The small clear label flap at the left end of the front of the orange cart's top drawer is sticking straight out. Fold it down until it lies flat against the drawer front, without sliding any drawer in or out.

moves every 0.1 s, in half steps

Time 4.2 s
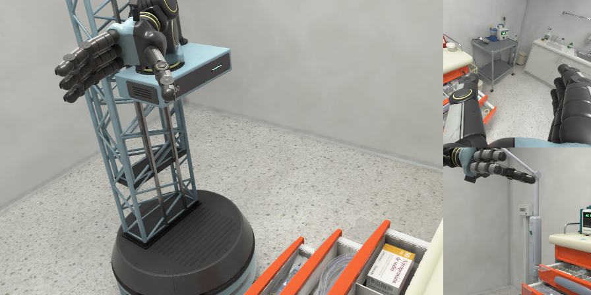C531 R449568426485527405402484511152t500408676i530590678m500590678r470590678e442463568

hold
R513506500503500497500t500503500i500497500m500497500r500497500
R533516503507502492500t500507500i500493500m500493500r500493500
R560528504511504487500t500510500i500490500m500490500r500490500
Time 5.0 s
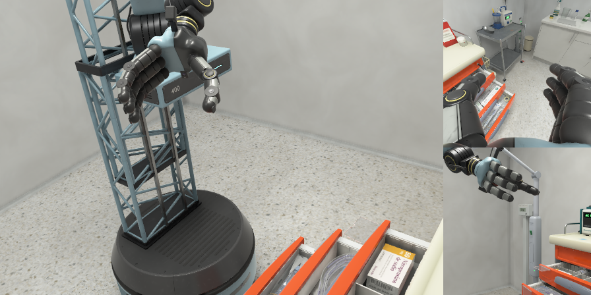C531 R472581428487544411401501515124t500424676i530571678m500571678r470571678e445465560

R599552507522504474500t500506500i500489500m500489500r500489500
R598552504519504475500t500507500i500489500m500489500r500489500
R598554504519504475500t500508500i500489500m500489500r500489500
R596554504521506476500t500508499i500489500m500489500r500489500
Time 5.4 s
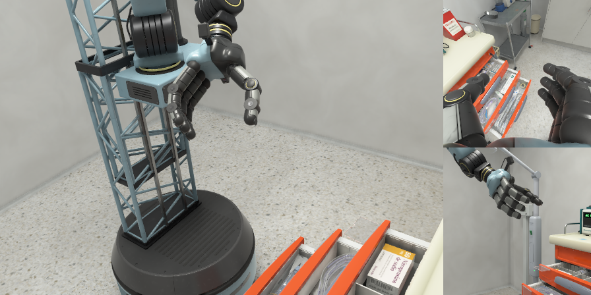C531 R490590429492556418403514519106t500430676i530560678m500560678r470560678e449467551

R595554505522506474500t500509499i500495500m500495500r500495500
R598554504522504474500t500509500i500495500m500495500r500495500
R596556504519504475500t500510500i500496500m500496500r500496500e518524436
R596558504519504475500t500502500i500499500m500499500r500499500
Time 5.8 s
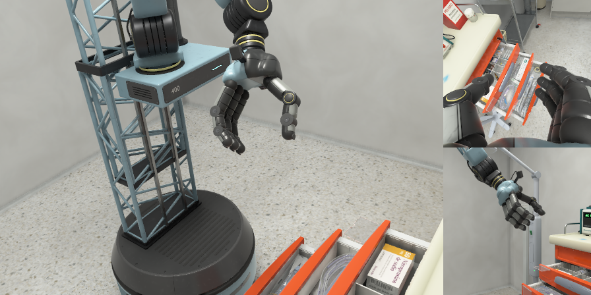C531 R512603431501569428408529527088t500441676i530552678m500552678r470552678e454471539

R592558502519506475500t500505500i500496500m500496500r500496500
R593558500519506475500t500500499i500499500m500499500r500499500
R593560500521504476500t500504500
R591562500522504474500t500501500
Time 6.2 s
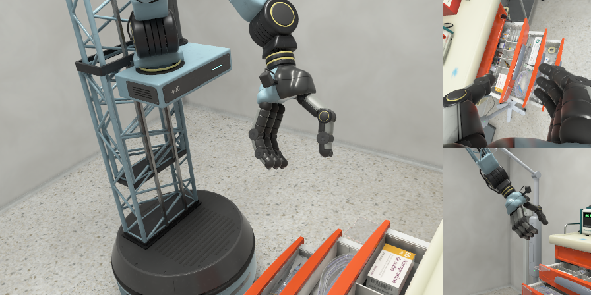C531 R532616431510578439416539536084t500443676i530551678m500551678r470551678e459478525

R590562502520504473500t500509500i500496500m500496500r500496500
R589564499520506473500t500502500i500500501m500500501r500500501
R590566497519506475500t500502500i500499500m500499500r500499500
R587568494519506475500i500502500m500502500r500502500
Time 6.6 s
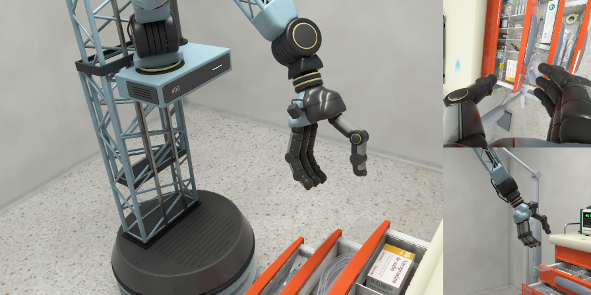C531 R550629431521583449425548546079t500447676i530550678m500550678r470550678e465487511

R582572495519504475500e521562427
R577576493520504473500e518566428
R568578487517504474500e518570430
R553568487514504477500e516562442
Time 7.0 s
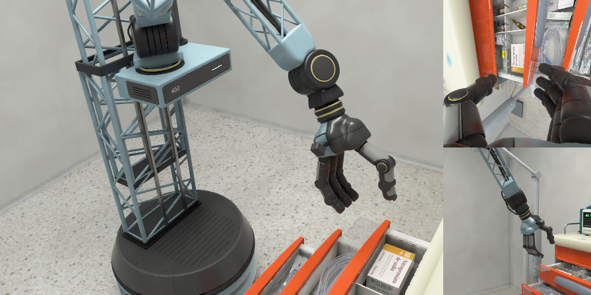C531 R566645430534585459436552556080t500447676i530551678m500551678r470551678e469501496

R534552488512502485500e510546459
R514530490506502489500e506526477
hold
R501502498
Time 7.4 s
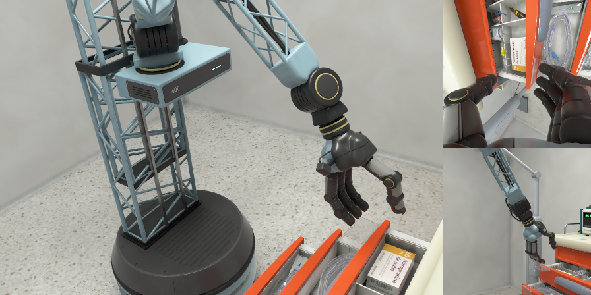C531 R569650429539584462440554559081t500447676i530551678m500551678r470551678e471507490

hold
hold
R499516504502498501500t500502500i500498500m500498500r500498500
R498532506t500503500
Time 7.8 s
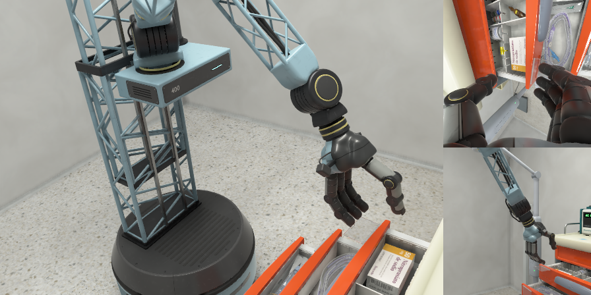C531 R569652429539584463439554559080t500447676i530550678m500550678r470550678e471508490

R498550506t500510500i500495500m500495500r500495500
R501552504t500503500i500498500m500498500r500498500
R501554504t500504500i500495500m500495500r500495500
R501550503t500502500i500498500m500498500r500498500
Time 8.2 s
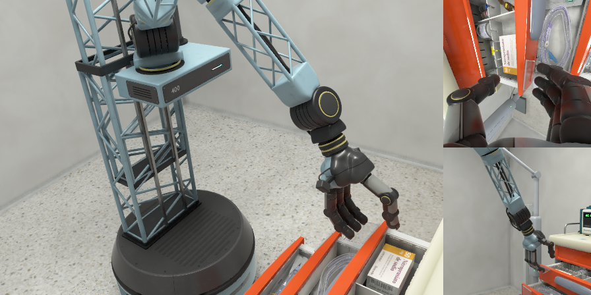C531 R569661430539585463439553559071t500452676i530547678m500547678r470547678e473515485

R501546503t500510499i500495500m500495500r500495500
R504540499t500514498i500493499m500493499r500493499
R503536497t500501500i500497500m500497500r500497500
R501532496t500500501i500496500m500496500r500496500
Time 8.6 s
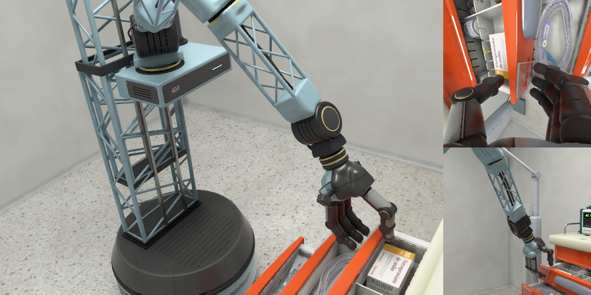C531 R570671430539585463439553559057t500461675i530541678m500541678r470541678e472523480

R504524495t500501501i500495500m500495500r500495500
R503518497i500495500m500495500r500495500
R505510498i500495500m500495500r500495500
Rt500505499i500498500m500498500r500498500
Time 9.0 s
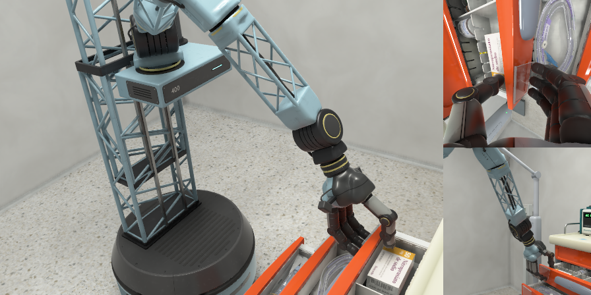C531 R570674429539584463439554559050t500462676i530536678m500536678r470536678e472526477

Rt500501500
Rt500503500i500499500m500499500r500499500
Rt500508498i500495499m500495499r500495499
Rt500502500i500497500m500497500r500497500
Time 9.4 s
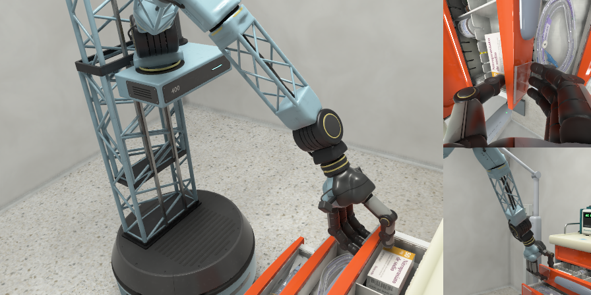C531 R570674429539584463439554559043t500467675i530533678m500533678r470533678e472527477

Rt500504500i500496500m500496500r500496500
Rt500502501i500496500m500496500r500496500
Rt500503500i500496500m500496500r500496500
Rt500504500i500496500m500496500r500496500
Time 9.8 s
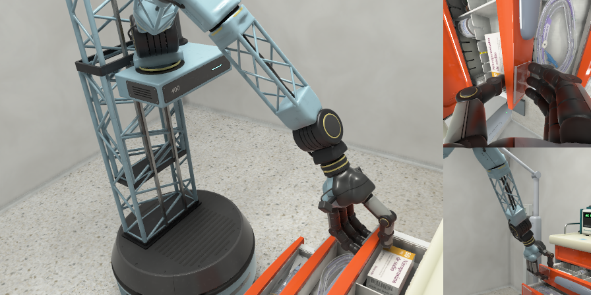C531 R570674429539584463439553559037t500469675i530529678m500529678r470529678e472527477

Rt500504500i500496500m500496500r500496500
Rt500499500i500496500m500496500r500496500
Rt500503500i500499500m500499500r500499500
Rt500511497i500495499m500495499r500495499
Rt500520493i500492497m500492497r500492497
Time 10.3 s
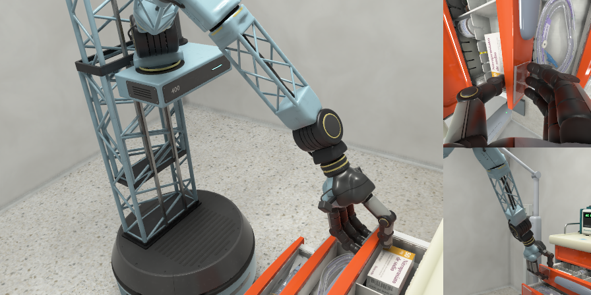C531 R570674429539585463439553559034t500471676i530527678m500527678r470528678e473526477

R500500500t500521493i500490497m500490497r500490497
Rt500520493i500489497m500489497r500489497
hold
hold
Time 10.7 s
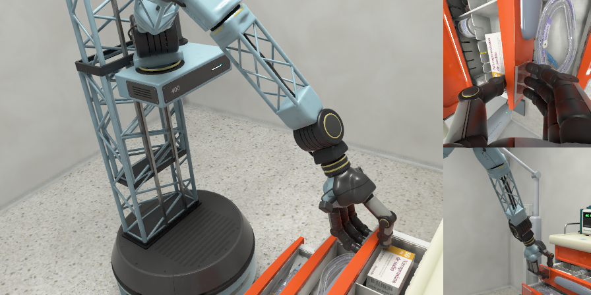C531 R570674429539585463439553559027t500474675i530524677m500524677r470524677e473526478

Rt500519493
Rt500516495i500493499m500493499r500493499
Rt500506498i500498499m500497499r500497499
Rt500499500i500501500m500501500r500501500
hold
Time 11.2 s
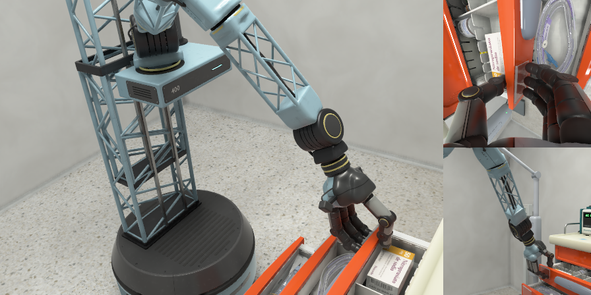C531 R570674429539585464439553559029t500472675i530524677m500524677r470524677e473526478

Ri500501500m500501500r500501500
Rt500500499i500501500m500502500r500502500
Rt500498500i500503500m500503500r500503500
Rt500497500i500504500m500504500r500504500
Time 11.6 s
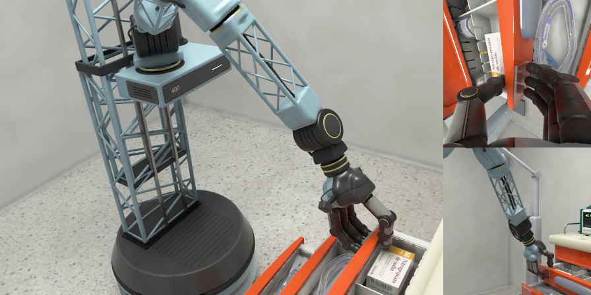C531 R570674429539585463439553559033t500470675i530526677m500526677r470526677e473527477

Rt500497500i500504500
hold
R500498500m500502500r500501500
R500492500t500495501i500505501m500505501r500505501
